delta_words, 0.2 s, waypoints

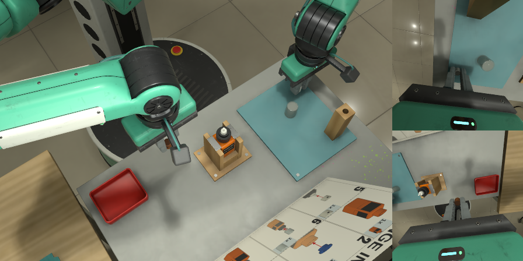R -81 686 307, 1 100 2, -82 2 -57, 14. L 199 833 505, -1 100 -1, -82 -1 -57, 14. Camera 856, -4 90 43, 100 4 0

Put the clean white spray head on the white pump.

R left 50 down 6 near 21 tipleft 1 close 14 L down 1 close 14
